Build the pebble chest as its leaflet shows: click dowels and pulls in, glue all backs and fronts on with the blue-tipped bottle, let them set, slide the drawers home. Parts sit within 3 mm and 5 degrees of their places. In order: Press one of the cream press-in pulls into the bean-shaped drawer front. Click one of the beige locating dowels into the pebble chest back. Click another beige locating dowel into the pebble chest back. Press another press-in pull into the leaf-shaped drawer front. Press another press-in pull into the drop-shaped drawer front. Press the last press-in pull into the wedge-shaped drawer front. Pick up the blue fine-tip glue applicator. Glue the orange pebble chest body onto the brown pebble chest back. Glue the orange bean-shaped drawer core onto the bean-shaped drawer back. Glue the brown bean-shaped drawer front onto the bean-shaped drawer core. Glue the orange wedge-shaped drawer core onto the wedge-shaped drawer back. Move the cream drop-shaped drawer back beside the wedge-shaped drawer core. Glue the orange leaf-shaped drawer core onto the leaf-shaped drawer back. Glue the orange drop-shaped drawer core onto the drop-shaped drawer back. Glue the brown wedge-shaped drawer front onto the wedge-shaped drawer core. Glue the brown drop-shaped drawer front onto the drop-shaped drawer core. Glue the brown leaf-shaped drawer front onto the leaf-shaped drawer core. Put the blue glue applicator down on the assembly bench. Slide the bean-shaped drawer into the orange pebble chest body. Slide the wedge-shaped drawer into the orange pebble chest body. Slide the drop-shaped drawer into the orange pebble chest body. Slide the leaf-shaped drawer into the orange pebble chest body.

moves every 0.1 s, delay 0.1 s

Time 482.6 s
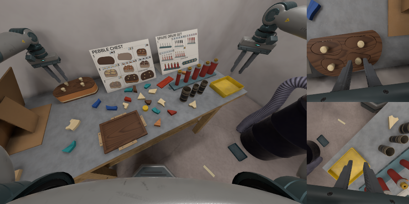C553 R621596380500600500411500545032e640534296 L343617389500600500409500458032e353548304 E500552

L511455478
L509465481
L507474486
L504483491
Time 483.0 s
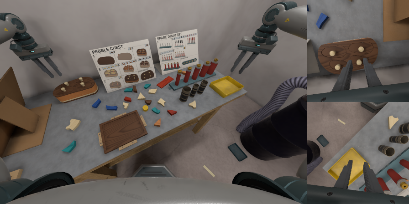C552 R621596380500600501411500545032e640534296 L346603383500600500410500457032e348542298 E500552

hold
hold
hold
hold
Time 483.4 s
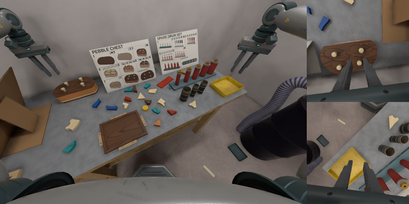C553 R621596380500600500411500545032e640534296 L346600381500600500409500457032e347540296 E500552

hold
hold
hold
hold
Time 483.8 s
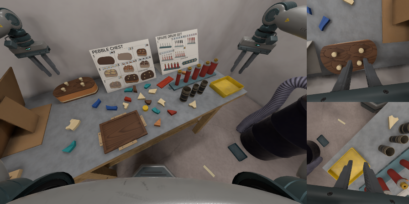C553 R621596380500600501411500545032e640534296 L346600381500600500409500457032e347540296 E500552

hold
hold
hold
hold
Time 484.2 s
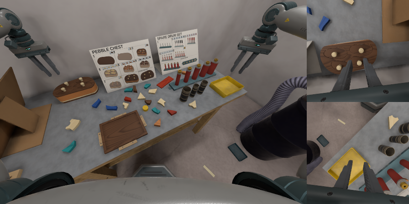C553 R621596380500600501411500545032e640534296 L346600381500600500409500457032e347540296 E500552

done
